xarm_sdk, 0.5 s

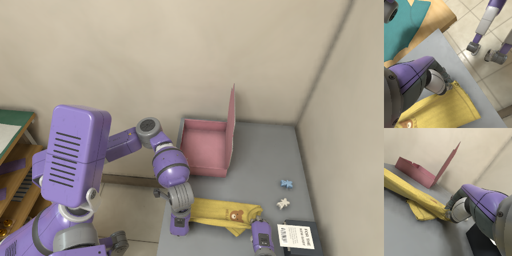R 661 -190 47, 24 47 -85, 39 75 53, 0, tips 12 46 121, 20 58 125, 4 59 125, -12 53 122. L 417 -62 48, 24 47 -85, 39 75 53, 0, tips 16 -44 123, 21 -57 126, 4 -55 124, -12 -51 121. Base. Camera 307 -447 1002, 26 62 -74, 93 -37 1
right.set_servo_cartesian([661.1, -190.1, 46.8, 147.9, -0.1, 152.5])
right.set_gripper_position(0)
right.move_thumb(12.0, 46.4, 121.3)
right.move_index(19.9, 57.8, 125.2)
right.move_middle(4.0, 59.0, 125.3)
right.move_ring(-12.2, 52.6, 121.9)
left.set_servo_cartesian([417.0, -62.4, 48.2, 148.0, 0.1, 152.8])
left.set_gripper_position(0)
left.move_thumb(15.5, -43.7, 122.5)
left.move_index(20.7, -57.5, 125.7)
left.move_middle(3.5, -54.6, 123.8)
left.move_ring(-12.3, -51.2, 121.4)
base.move(0.0, 0.0, 0.0)

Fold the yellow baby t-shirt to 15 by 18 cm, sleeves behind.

right.set_servo_cartesian([665.1, -183.9, 85.8, 151.5, -0.1, 152.5])
right.move_thumb(19.9, 77.0, 103.1)
right.move_index(20.0, 34.3, 114.2)
right.move_middle(5.0, 47.5, 119.4)
right.move_ring(-12.2, 52.4, 121.9)
left.set_servo_cartesian([420.7, -55.8, 86.1, 151.1, 0.0, 152.7])
left.move_thumb(20.8, -77.2, 102.2)
left.move_index(19.8, -32.9, 114.3)
left.move_middle(4.6, -46.0, 119.4)
left.move_ring(-12.3, -51.7, 121.2)
base.move(0.0, -0.1, 0.0)
